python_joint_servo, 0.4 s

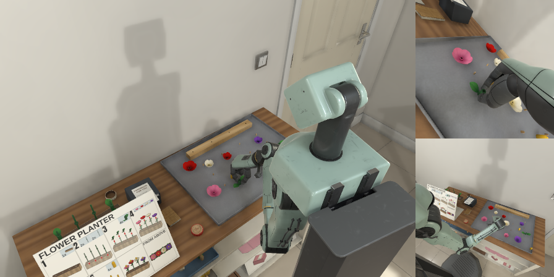R joints 28 7 111 32 -97 -51, 532 -105 30, 0 0 -100, 83 56 0, 1, tips 20 42 149, 22 71 150, 8 53 84, -13 49 75. Torso joints 635. Base. Camera -337 438 1215, 68 -30 -67, -41 -91 -1
arm.servo_j([0.482, 0.127, 1.940, 0.560, -1.701, -0.896])
arm.gripper.move(0.001)
arm.move_thumb(0.020, 0.042, 0.149)
arm.move_index(0.022, 0.071, 0.150)
arm.move_middle(0.008, 0.053, 0.084)
arm.move_ring(-0.013, 0.049, 0.075)
torso.move(0.635)
base.move(0.000, 0.000, 0.000)

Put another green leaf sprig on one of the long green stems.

arm.servo_j([0.482, 0.146, 1.976, 0.565, -1.748, -0.866])
arm.gripper.move(0.000)
arm.move_thumb(0.020, 0.045, 0.148)
arm.move_index(0.022, 0.068, 0.149)
arm.move_middle(0.008, 0.053, 0.083)
arm.move_ring(-0.013, 0.049, 0.074)
base.move(0.000, 0.000, -0.001)
